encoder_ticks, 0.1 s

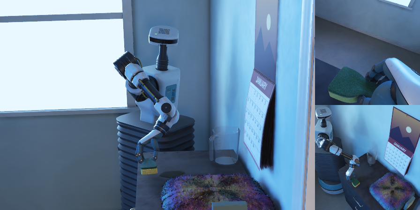R joints -27 136 92 -88 73 -17, 441 -521 920, 30 -28 -91, -67 -74 0, 24, tips 17 27 124, 21 67 125, 4 66 125, -13 63 123, -28 63 110. Torso joints 225. Camera 1654 -1702 1605, -67 69 -25, 72 69 -3
1743,3601,3098,1041,2881,1857,24,17,27,124,21,67,125,4,66,125,-13,63,123,-28,63,110,225

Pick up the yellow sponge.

1790,3582,3135,988,2865,1787,13,16,31,123,21,62,124,4,62,124,-12,59,122,-28,62,110,225
